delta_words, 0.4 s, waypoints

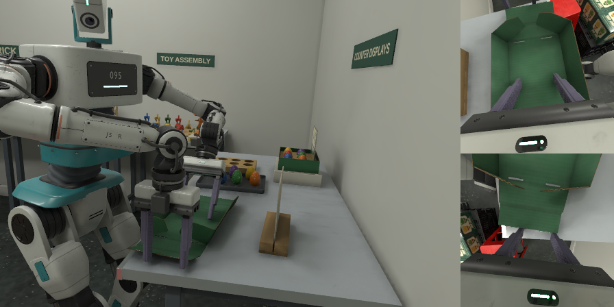R -120 396 629, -2 100 -2, 97 1 -24, 74. L -83 402 882, -11 86 -49, -97 0 23, 86. Base. Camera 1200, 1 24 97, 100 -5 0

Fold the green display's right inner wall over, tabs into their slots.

R right 8 up 27 away 21 tipaway 2 ccw 3 tipleft 4 open 1 L left 2 down 12 tipaway 0 B500500500
